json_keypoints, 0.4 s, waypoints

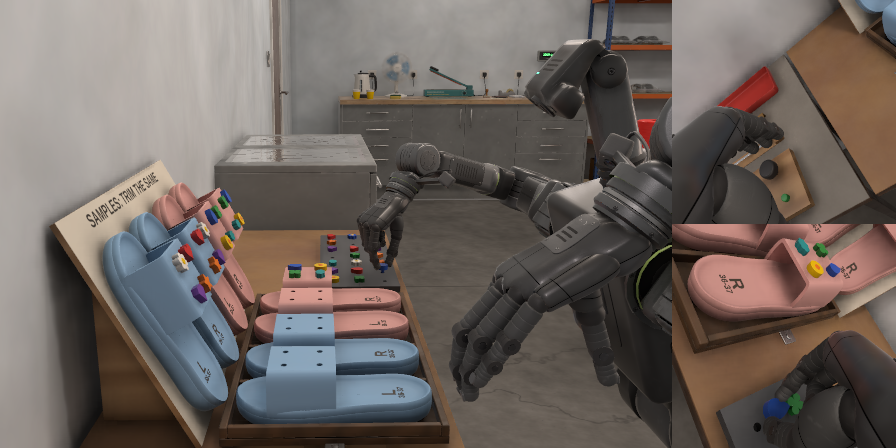R 412 -354 44, 0 0 -100, 80 59 0, 7, tips 15 32 124, 15 62 125, 7 45 64, -10 42 57, -21 41 52. L 358 418 186, 0 0 -100, -100 0 0, 96, tips 15 12 123, 21 -106 124, 4 -106 125, -13 -107 122, -28 -104 102. Base. Camera 530 908 432, -2 -97 -24, -100 2 0
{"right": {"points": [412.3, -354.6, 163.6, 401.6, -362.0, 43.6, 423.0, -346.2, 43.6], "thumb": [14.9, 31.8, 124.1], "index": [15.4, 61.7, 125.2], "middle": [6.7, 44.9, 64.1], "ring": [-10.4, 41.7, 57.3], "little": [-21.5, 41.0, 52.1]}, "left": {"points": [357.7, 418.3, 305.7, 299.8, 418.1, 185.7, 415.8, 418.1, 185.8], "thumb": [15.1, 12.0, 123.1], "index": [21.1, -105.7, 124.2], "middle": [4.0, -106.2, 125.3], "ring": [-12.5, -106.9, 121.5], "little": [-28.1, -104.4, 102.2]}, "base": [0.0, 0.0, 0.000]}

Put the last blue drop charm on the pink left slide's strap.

{"right": {"points": [480.3, -242.5, 224.1, 472.0, -249.2, 104.2, 486.9, -235.9, 104.1], "thumb": [15.8, 38.3, 122.6], "index": [16.2, 55.3, 123.5], "middle": [6.6, 45.0, 64.0], "ring": [-10.6, 42.0, 57.1], "little": [-21.1, 41.0, 52.1]}, "left": {"points": [358.0, 418.6, 305.5, 300.1, 418.4, 185.4, 416.1, 418.4, 185.5]}, "base": [-0.1, 0.0, 0.000]}
